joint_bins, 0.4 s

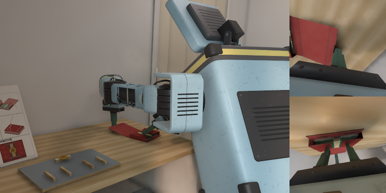R joints 108 7 -94 101 -146 56 -119, 511 158 32, 51 56 -65, -74 68 0, 50. L joints 117 23 -88 40 90 -90 -37, 680 279 25, -7 -4 -100, 81 58 -8, 0. Torso joints 342. Base. Camera -724 651 450, 92 -35 -18, -35 -94 4

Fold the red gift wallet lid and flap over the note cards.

128 128 128 128 128 128 128 117 128 128 121 128 137 131 127 1 128 128 128 128
